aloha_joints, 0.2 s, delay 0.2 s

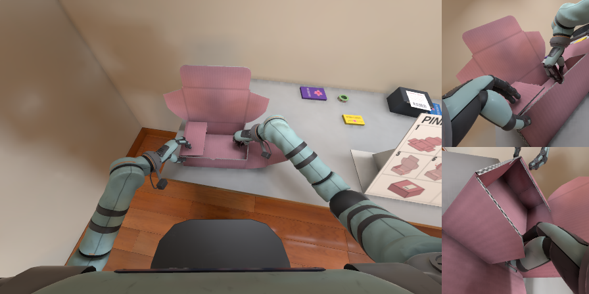R joints 31 26 -29 96 71 -76 -16, 486 -82 15, 18 0 -98, 32 95 6, 0, tips 11 30 104, 17 39 104, 6 40 105. L joints -2 20 -12 130 51 -60 20, 403 123 90, 27 -45 -85, -85 30 -43, 35, tips 13 -15 105, 18 -62 105, 3 -63 105. Torso joints 251. Base. Head 0 52. Camera 122 1 582, 53 -1 -85, -1 -100 0
[-0.039, 0.357, -0.209, 2.261, 0.885, -1.048, 0.357, 0.44, 0.013, -0.015, 0.105, 0.018, -0.062, 0.105, 0.003, -0.063, 0.105, 0.538, 0.453, -0.504, 1.679, 1.237, -1.319, -0.283, 0.00, 0.011, 0.030, 0.104, 0.017, 0.039, 0.104, 0.006, 0.040, 0.105, 0.251, 0.000, 0.000, 0.000, -0.007, 0.902]

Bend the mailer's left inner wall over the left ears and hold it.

[-0.059, 0.210, -0.240, 2.302, 0.592, -1.231, 0.609, 0.60, 0.013, -0.009, 0.105, 0.018, -0.069, 0.106, 0.003, -0.071, 0.106, 0.533, 0.445, -0.508, 1.651, 1.236, -1.301, -0.312, 0.01, 0.016, 0.055, 0.093, 0.016, 0.024, 0.095, 0.004, 0.031, 0.099, 0.250, 0.000, 0.000, 0.000, -0.007, 0.902]
